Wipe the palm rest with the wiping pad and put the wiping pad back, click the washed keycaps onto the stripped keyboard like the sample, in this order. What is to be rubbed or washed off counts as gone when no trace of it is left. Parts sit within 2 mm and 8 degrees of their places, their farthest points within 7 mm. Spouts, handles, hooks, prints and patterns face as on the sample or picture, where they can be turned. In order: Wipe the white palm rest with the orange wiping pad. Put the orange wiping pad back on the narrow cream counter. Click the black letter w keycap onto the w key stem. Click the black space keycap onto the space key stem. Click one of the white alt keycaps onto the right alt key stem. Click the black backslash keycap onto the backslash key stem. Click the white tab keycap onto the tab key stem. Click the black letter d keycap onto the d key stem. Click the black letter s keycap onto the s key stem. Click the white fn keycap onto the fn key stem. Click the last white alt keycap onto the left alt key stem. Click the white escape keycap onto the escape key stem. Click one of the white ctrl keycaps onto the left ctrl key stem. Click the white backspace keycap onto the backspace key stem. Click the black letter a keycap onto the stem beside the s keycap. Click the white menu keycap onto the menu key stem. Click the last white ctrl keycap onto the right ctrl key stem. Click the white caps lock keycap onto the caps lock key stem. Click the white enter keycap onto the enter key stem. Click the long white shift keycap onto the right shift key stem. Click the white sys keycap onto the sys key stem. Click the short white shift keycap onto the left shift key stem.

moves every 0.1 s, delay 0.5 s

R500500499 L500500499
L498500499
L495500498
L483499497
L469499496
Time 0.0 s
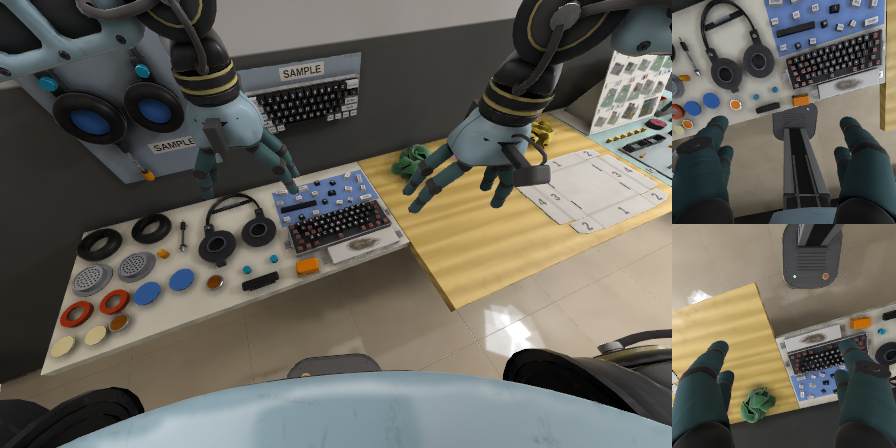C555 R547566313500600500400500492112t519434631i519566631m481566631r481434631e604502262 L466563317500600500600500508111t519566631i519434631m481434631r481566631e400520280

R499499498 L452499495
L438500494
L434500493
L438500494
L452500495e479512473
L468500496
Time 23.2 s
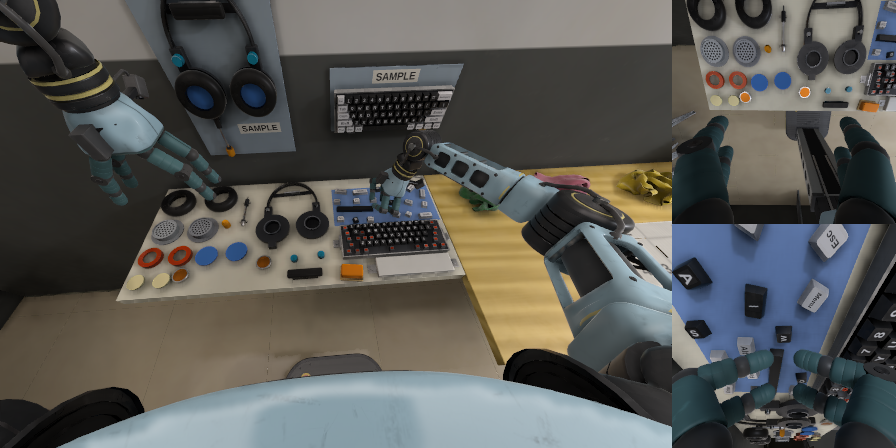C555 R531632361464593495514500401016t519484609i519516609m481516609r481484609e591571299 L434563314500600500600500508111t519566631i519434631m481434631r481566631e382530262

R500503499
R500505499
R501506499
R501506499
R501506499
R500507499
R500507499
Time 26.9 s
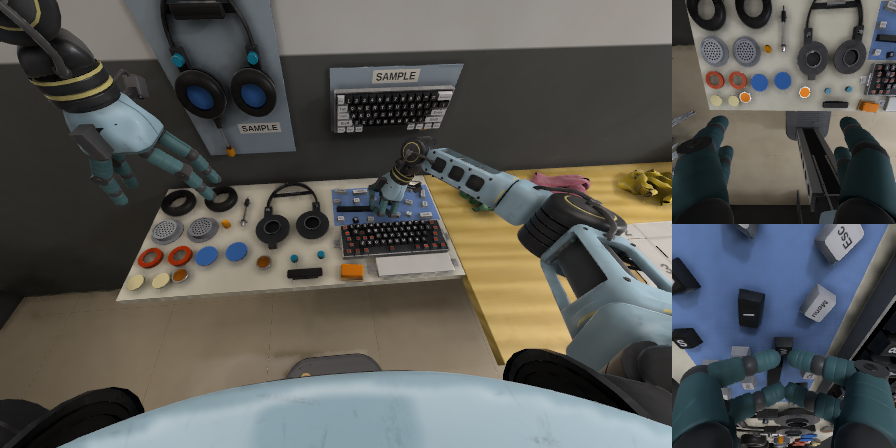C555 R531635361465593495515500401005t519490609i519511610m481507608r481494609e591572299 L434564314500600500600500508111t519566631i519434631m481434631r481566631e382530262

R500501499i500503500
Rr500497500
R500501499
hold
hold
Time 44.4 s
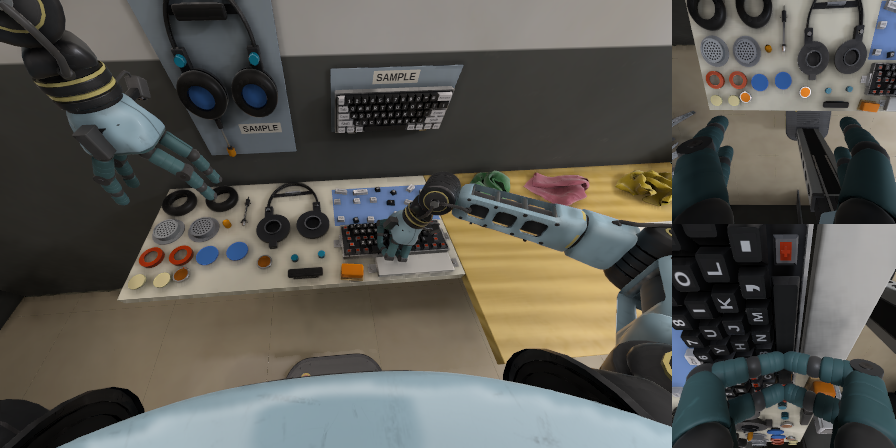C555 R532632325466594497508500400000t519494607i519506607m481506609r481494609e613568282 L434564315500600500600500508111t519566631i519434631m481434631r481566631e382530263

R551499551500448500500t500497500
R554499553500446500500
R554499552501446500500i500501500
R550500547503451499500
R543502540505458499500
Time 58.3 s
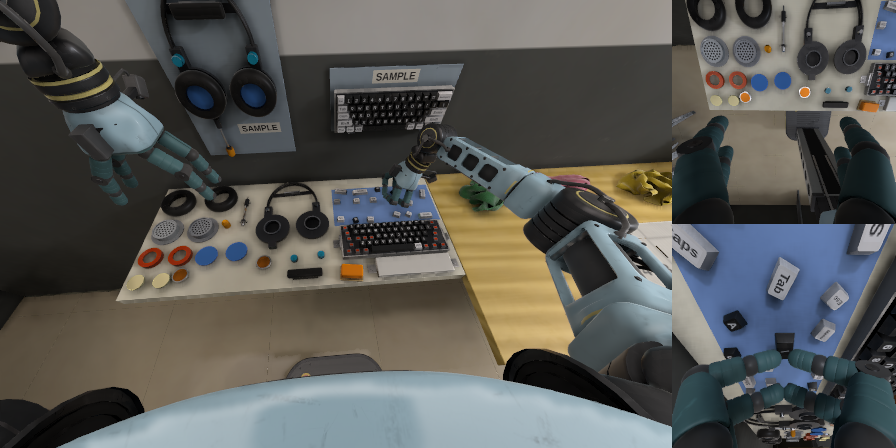C555 R542630365465593492523500403005t519490609i519511610m481507608r481493608e591570299 L434564314500600500600500508111t519566631i519434631m481434631r481566631e382530262

R529496476499437499500
R529498478499436500500
R530499480499436500500
R529499482499437500500
R529499484499437500500
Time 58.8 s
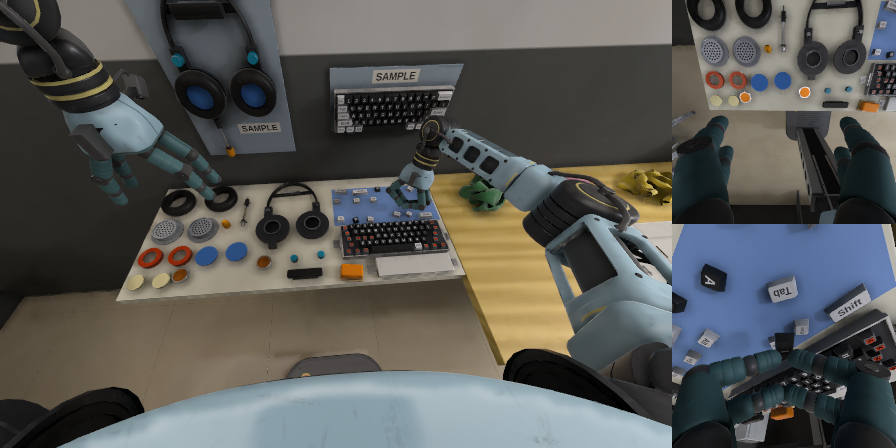C555 R552628354484593469589500454005t519490609i519511610m481506608r481493608e590567301 L434564314500600500600500508111t519566631i519434631m481434631r481566631e382530262

R528499486499437499500
R526500487499437499500
R525500489499437500500
R523499490499438500500
R521499491499441500500
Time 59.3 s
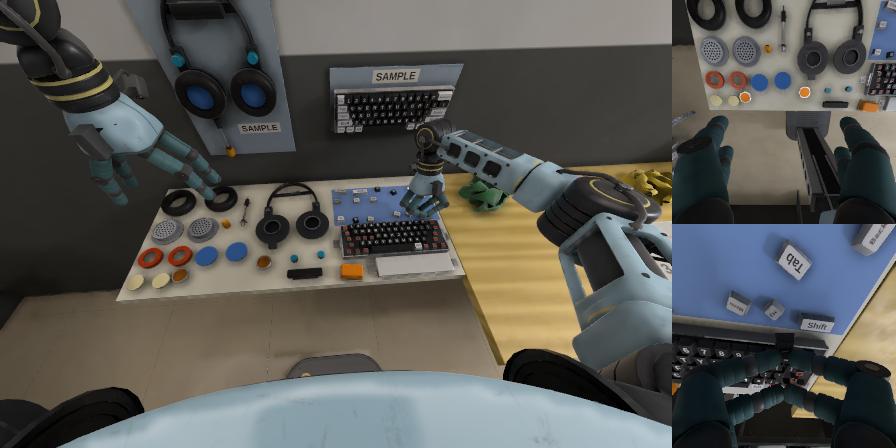C555 R563627347511594466595500532005t519490609i519511610m481506608r481493608e593565300 L434564314500600500600500508111t519566631i519434631m481434631r481566631e382530262

R516501492499451500500
R511502494499462500500
R507502496499476500500
R504502498
R501504499
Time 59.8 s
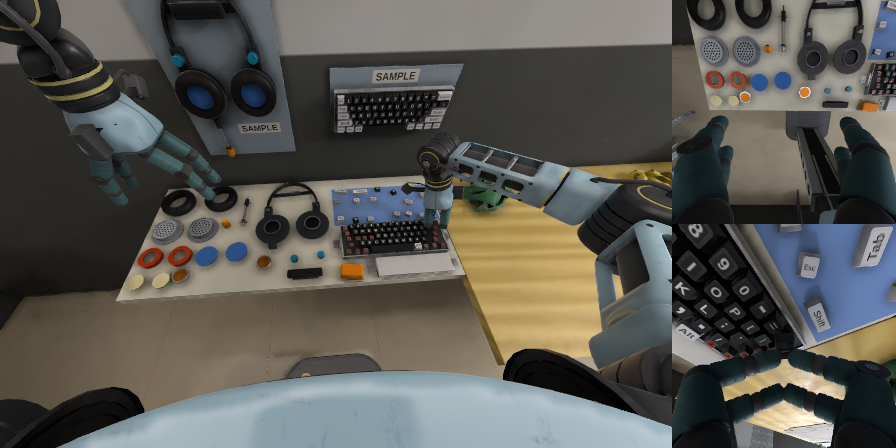C555 R575627343535593491527500596005t519490609i519511610m481506608r481493608e605561292 L434564314500600500600500508111t519566631i519434631m481434631r481566631e382530262

R500506499
R500507499
R500507499501500500500t500502499i500496497
R500505499t500501500i500499499m500499500r500501500
Rt500499500i500501500m500501500r500499500
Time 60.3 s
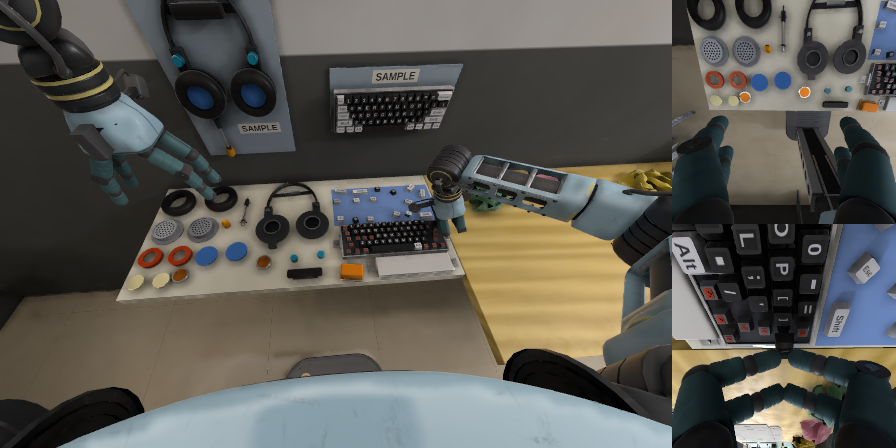C555 R578628342536593502492500600005t519490609i519511610m481506608r481493608e610560287 L434564315500600500600500508111t519566631i519434631m481434631r481566631e382530262

Rt500497500i500503500m500503500r500497500
hold
Ri500501500m500504500r500496500
Rm500504501
R501496499r500497501
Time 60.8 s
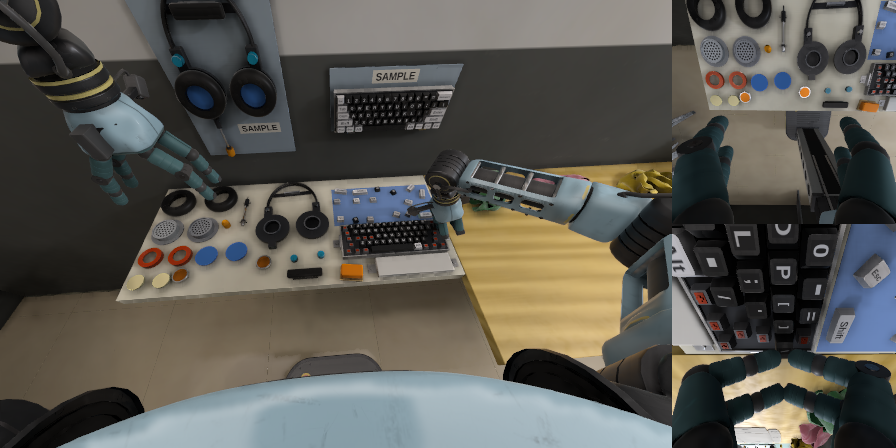C555 R578631342536593503492500600005t519490609i519511609m481506608r481493608e610561287 L434564314500600500600500508111t519566631i519434631m481434631r481566631e382530262

R501493499
R501493499
R500495499t500505500i500495500m500495501r500505501
Rm500495500r500505500
Rt500505500i500495500m500495500r500505500
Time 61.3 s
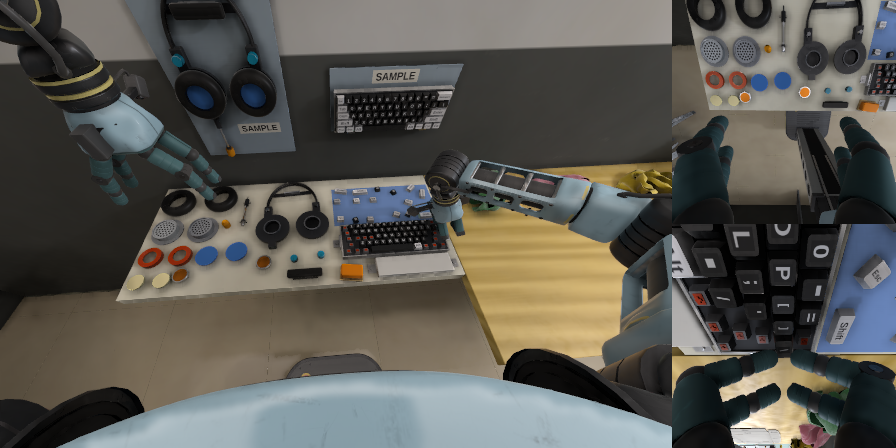C555 R578631342536593503492500600010t519487609i519513609m481511609r481488608e610561287 L434564314500600500600500508111t519566631i519434631m481434631r481566631e382530262

Rt500505500i500495500m500495500r500505500
R500500499t500501499i500498499m500499499r500501499
R500502499t500503498i500496497m500496497r500504497e498497503
R500506499i500497498m500496498r500503498
R501508500t500502499
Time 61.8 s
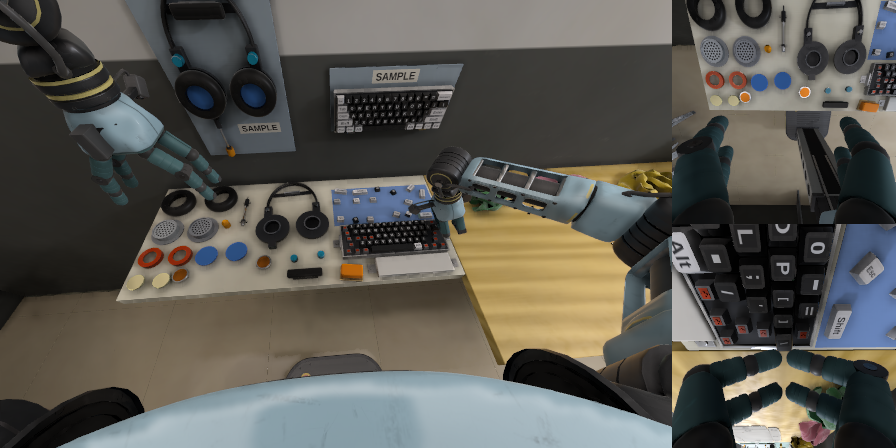C555 R578629342536593503492500600001t519492609i519509609m481508609r481492609e610560287 L434564314500600500600500508111t519566631i519434631m481434631r481566631e382530262

R502510499
R502511499m500497498
R503514499t500502499i500496498m500496497r500505497
R503514499
hold
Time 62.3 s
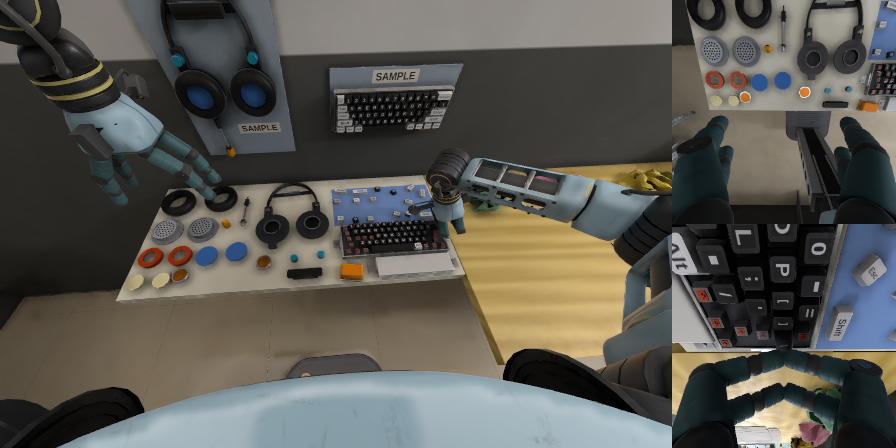C555 R578630342536593503492500600000t519494609i519507609m481506609r481493609e610559287 L434563314500600500600500508111t519566631i519434631m481434631r481566631e382530262

hold
hold
R503511499499500498500
hold
R503509499
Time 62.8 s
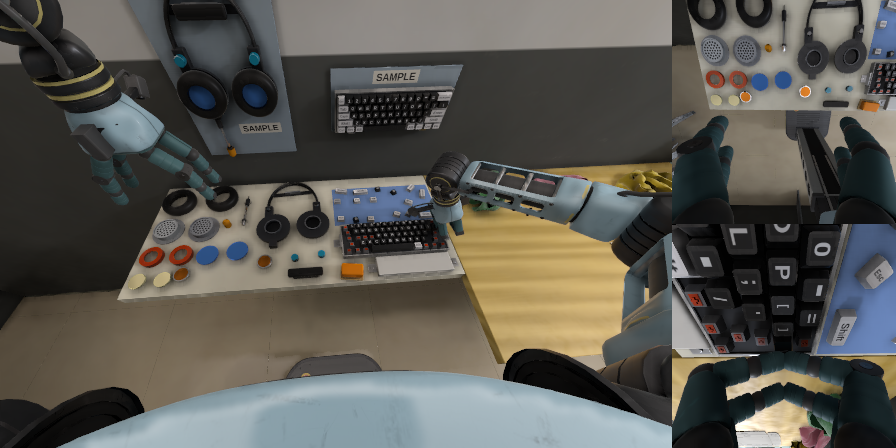C555 R579632344535594504492499600000t518495606i519506606m481506609r481494609e610560288 L434564315500600500600500508111t519566631i519434631m481434631r481566631e383530264

R503505499
R503499500
R502491501
R499486506500504498500i500498501m500497497r500504497
R493486515500509499500t500499501i500500501m500500499r500501499
R484490529500517499500t500495501i500504501m500505500r500496500
R474495543500524499500t500494501i500505501m500506500r500494500
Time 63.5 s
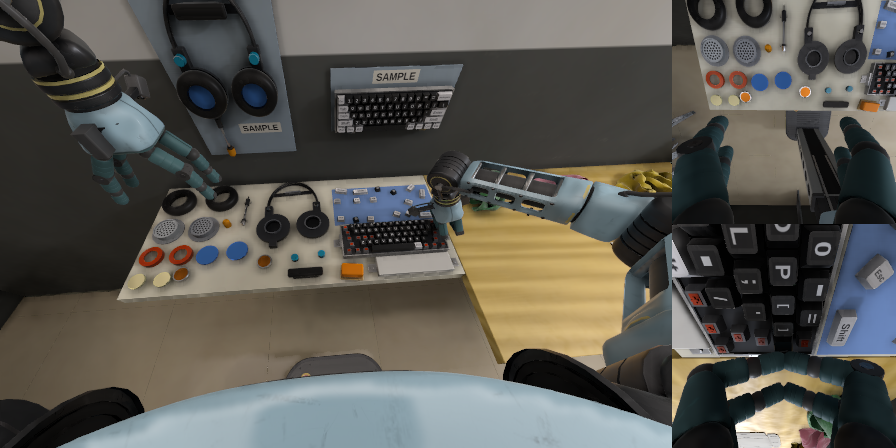C555 R578632343534594503492500600000t518495606i519506605m481506609r481494609e610560288 L434564315500600500600500508111t519566631i519434631m481434631r481566631e383530263

R469498552501528499500t500493500i500507500m500507500r500493500
R468501552501529500500t500496500
R473504542501524500500
R481508527501516500500
R489510514502509500500
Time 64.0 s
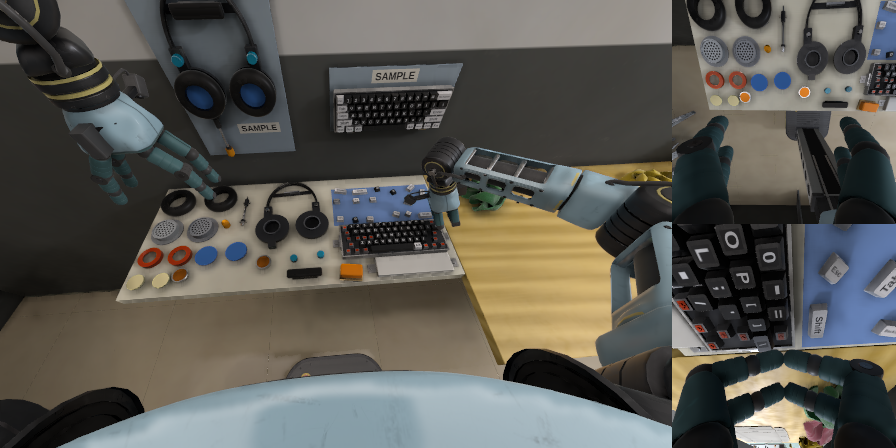C555 R574628351536593497507501600003t519490609i519509609m481509609r481491609e602560295 L434563315500600500600500508111t519566631i519434631m481434631r481566631e382530263

R496509506
R499506502
hold
R500501499500500500500
hold
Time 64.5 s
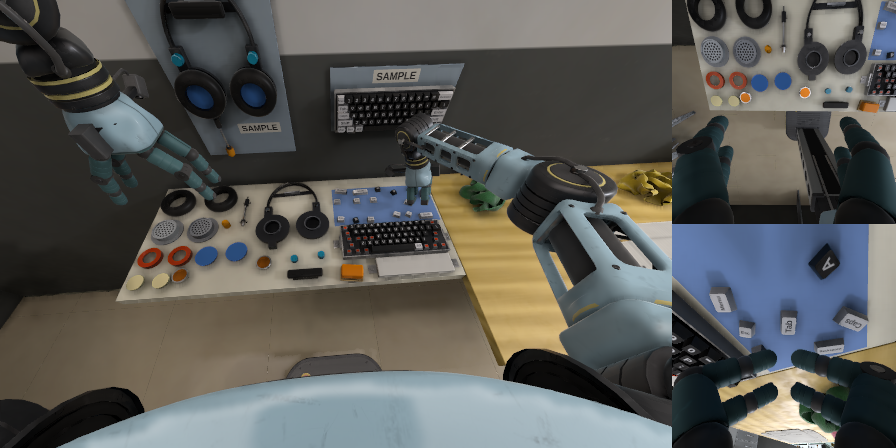C555 R565630366534593486537501593012t519486609i519514609m481514609r481486609e580563306 L434563314500600500600500508111t519566631i519434631m481434631r481566631e382529262

hold
hold
R501505498
R502510498
R501513498
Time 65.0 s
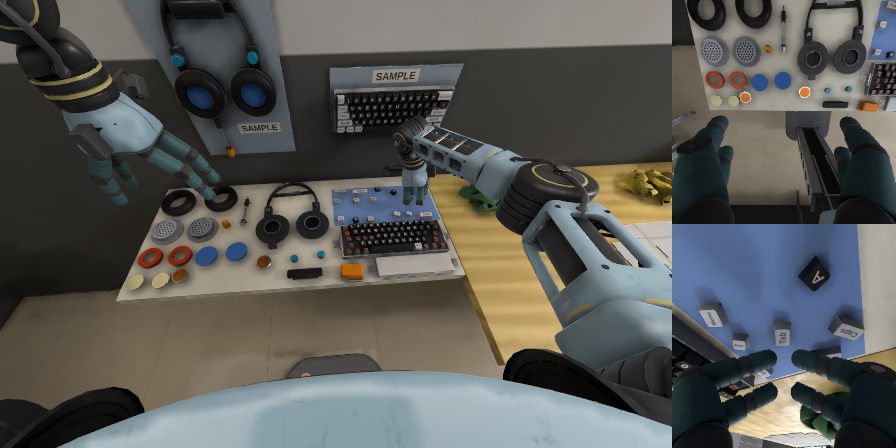C555 R564632367533593486538500592012t519486609i519514609m481514609r481486609e578564307 L434563314500600500600500508111t519566631i519434631m481434631r481566631e382530262

R501512499
R500508499
R500504499501500500500
hold
R501500498t500505500i500495500m500495500r500505500
hold
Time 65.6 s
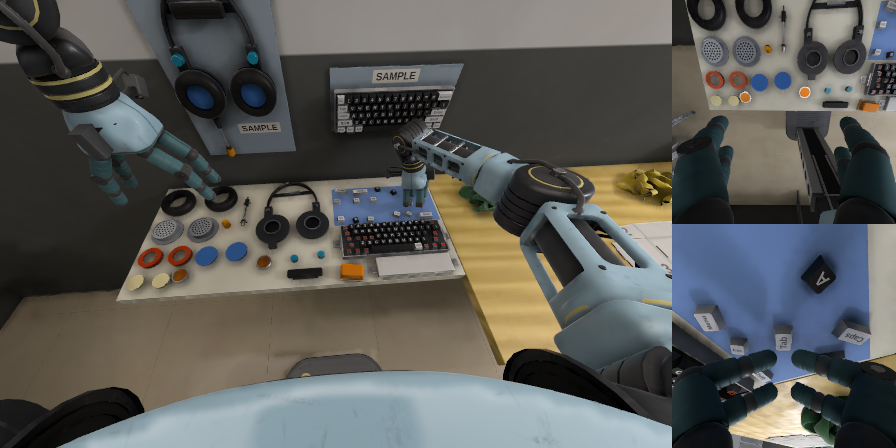C555 R565635367533593486538500592012t519486609i519514609m481514609r481486609e577565307 L434563314500600500600500508111t519566631i519434631m481434631r481566631e382530262

Rt500505500i500495500m500495500r500505500
Rt500503500i500495500m500495500r500505500
Rt500500499i500500499m500495500r500505500
Rt500502498i500498498m500499499r500501499
Rt500503497i500496496m500498497r500502497
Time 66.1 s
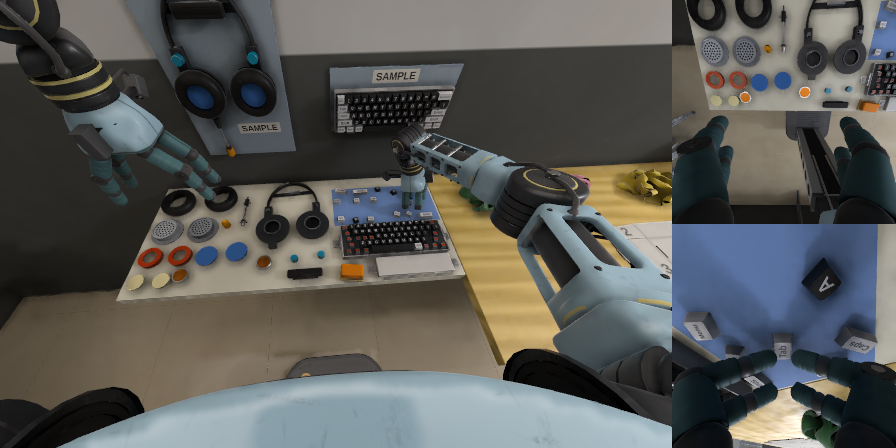C555 R565636367534593486538500592008t519489609i519512609m481512609r481488609e577566306 L434563314500600500600500508111t519566631i519434631m481434631r481566631e382530262

Rt500504498i500495497m500498497r500502497
hold
R500497499
R500495499
R500490499
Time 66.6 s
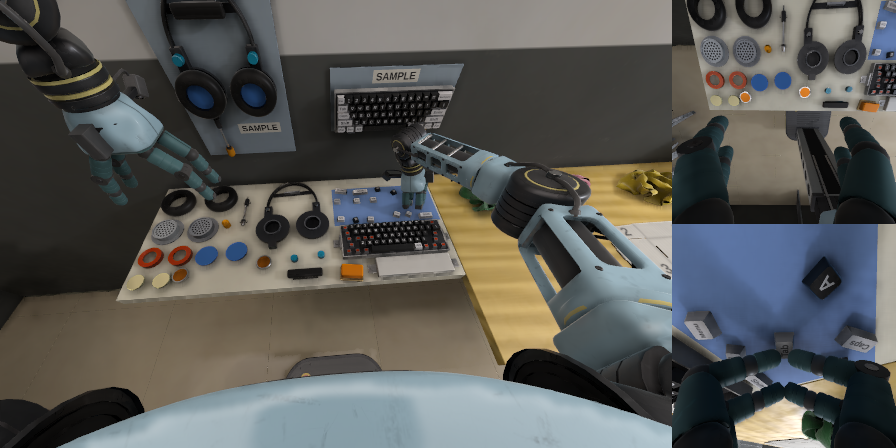C555 R565636367533593487538500592005t519490609i519511609m481507610r481493610e577566306 L434563314500600500600500508111t519566631i519434631m481434631r481566631e382530262

R501487499
R501489498
hold
hold
hold
R500499499
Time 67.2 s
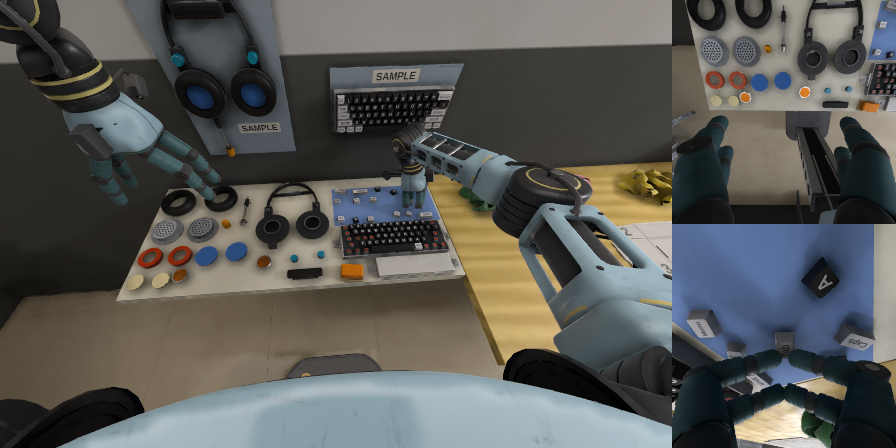C555 R564635367533593487538500592005t519491609i519512610m481507608r481493608e577565306 L434563314500600500600500508111t519566631i519434631m481434631r481566631e382530262

hold
R499498498500502500500
R498495497500504500500
R492492492500511501500
R484490486500522501500
R474489479500535500500
R465490474499546500500
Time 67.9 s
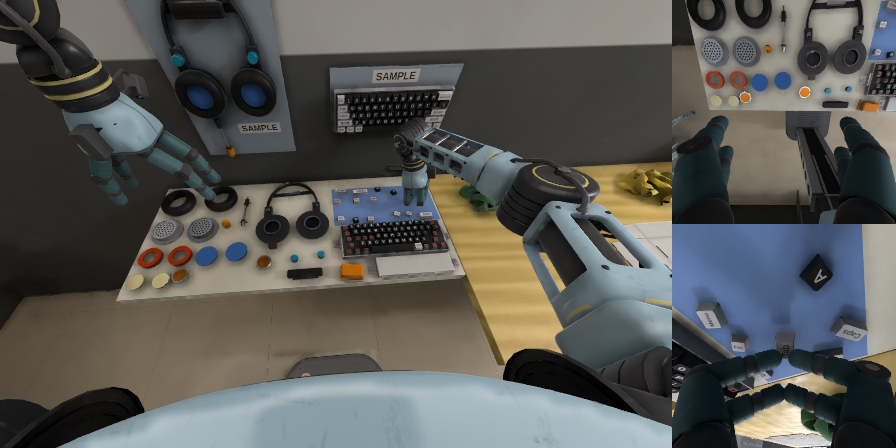C555 R565633367533593487538500592005t519491609i519512610m481507608r481493608e578564306 L434563314500600500600500508111t519566631i519434631m481434631r481566631e382530262

R459491471499553500500
R455493470499556500500
R453494470499557500500
R453497471499558500500
R453498473500559500500
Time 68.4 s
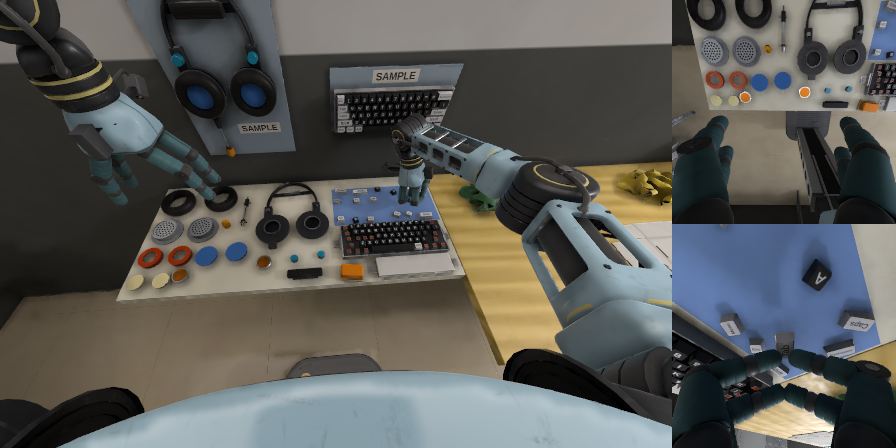C555 R560630363529594480557500582005t519491609i519512610m481507608r481493608e578564307 L434563314500600500600500508111t519566631i519434631m481434631r481566631e382530262

R452499475500559500500
R452499477500559501500
R453499478499559501500
R453499479499559501500
R454499481499559502500
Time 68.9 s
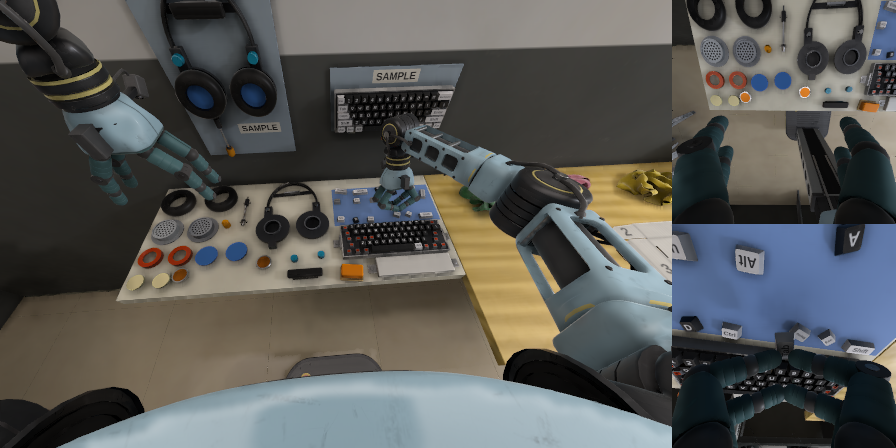C555 R539627351504593465599500511005t519491609i519512610m481507608r481493608e579568305 L434563314500600500600500508111t519566631i519434631m481434631r481566631e382530262

R456499482500558502500
R458499484500556502500
R464500486500549501500
R472501489500539501500
R482501492500526501500
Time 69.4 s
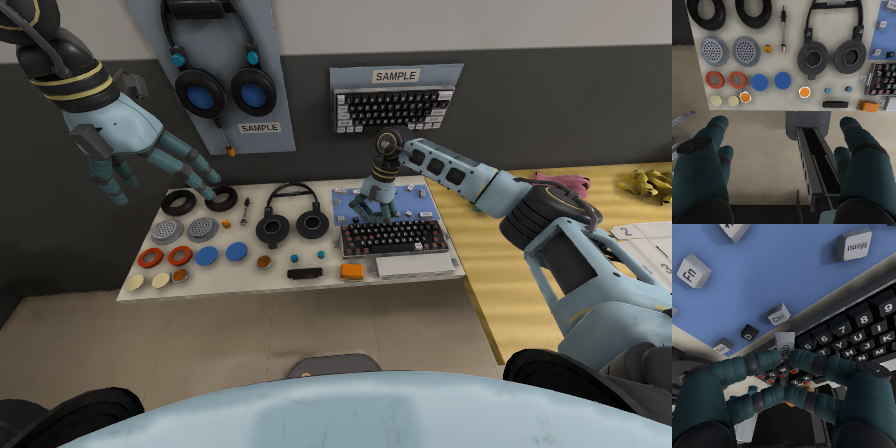C555 R521627343480594471581499441005t519491609i519512610m481507608r481493608e584572302 L434563314500600500600500508111t519566631i519434631m481434631r481566631e382530262

R490501495500515501500
R496503498
R499505498
R500507499
R501508499
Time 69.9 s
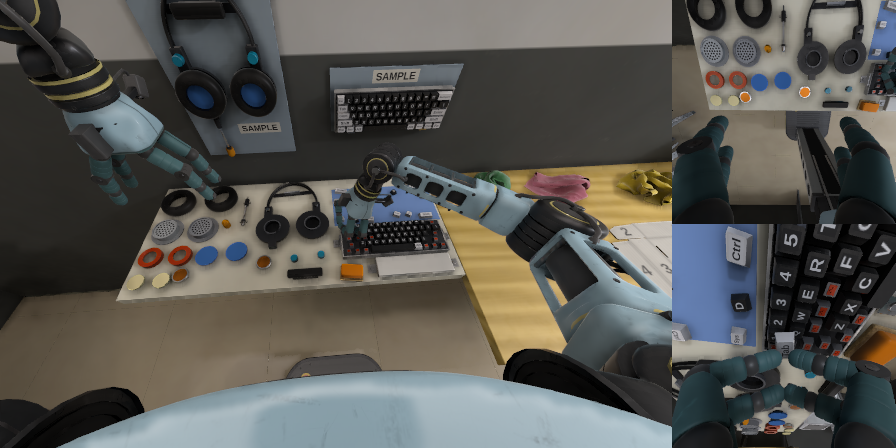C555 R505627338466594493520500402005t519491609i519512610m481507608r481493608e587576299 L434563314500600500600500508111t519566631i519434631m481434631r481566631e382530262

R501506499t500501499i500497498m500499499r500501499
R501504499t500501500i500501500m500500499r500500499
Rt500498500i500502500m500502500r500498500
Rt500496500i500503500m500503500r500497500
Rm500504500r500496500
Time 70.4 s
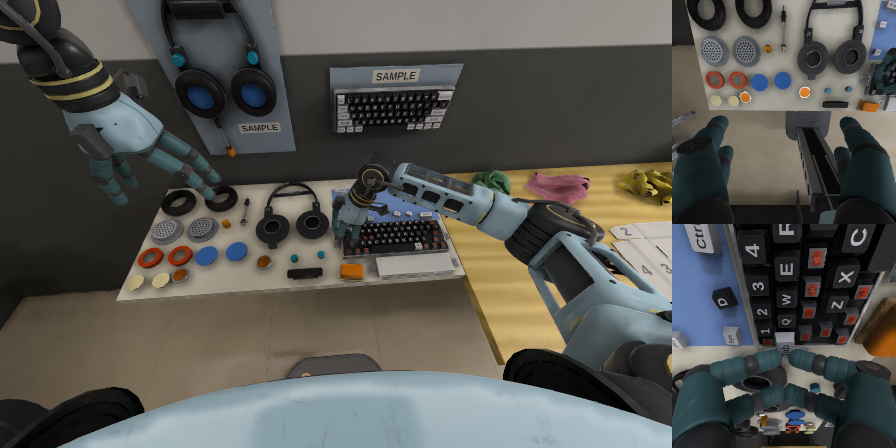C555 R502629337464593497507500400005t519491609i519512610m481507608r481493608e587578298 L434563314500600500600500508111t519566631i519434631m481434631r481566631e382530262

Rt500498500i500500499m500504501r500496501
R500497499
R501493498
R501492498i500499500r500499501
R501494498
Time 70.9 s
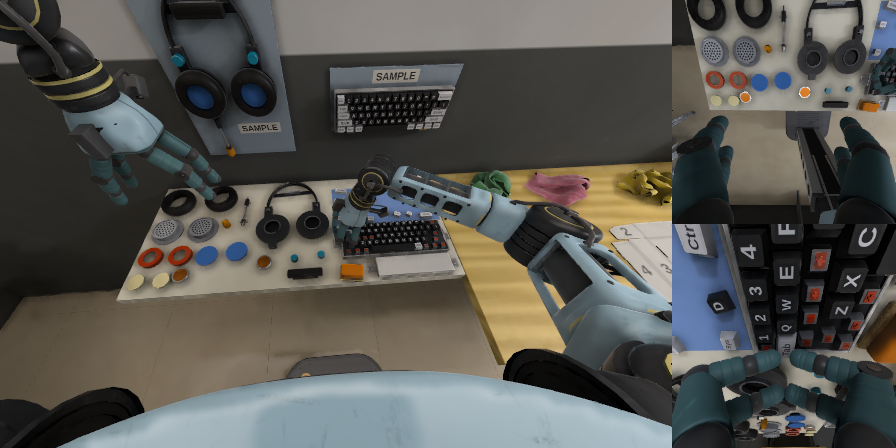C555 R502631337464593497507500400009t519488609i519514610m481509608r481491608e587578298 L434563314500600500600500508111t519566631i519434631m481434631r481566631e382530262

Rt500505500i500495500m500495501r500504501
Ri500495500
Rt500505500i500495500m500495500r500505500
Rt500505500i500495500m500495500r500505500
R500501499t500501499i500499499m500499499r500501499
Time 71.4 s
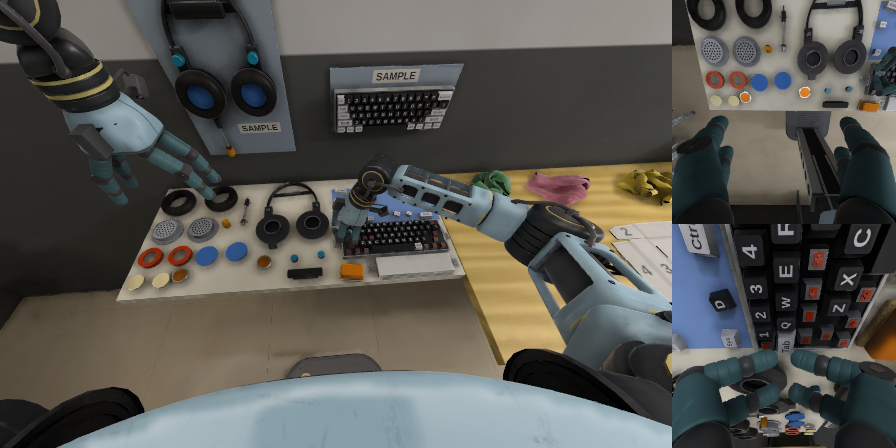C555 R502630337464593497507500400010t519487609i519513609m481512609r481488609e587578298 L434563314500600500600500508111t519566631i519434631m481434631r481566631e382530262

R500504499t500502498i500497498m500496498r500503498
R500507499t500502498i500497498r500503498
R501509499t500503498i500495497m500495497r500505497
R501511499t500502499i500498499m500497498r500503498
R501513499i500498499
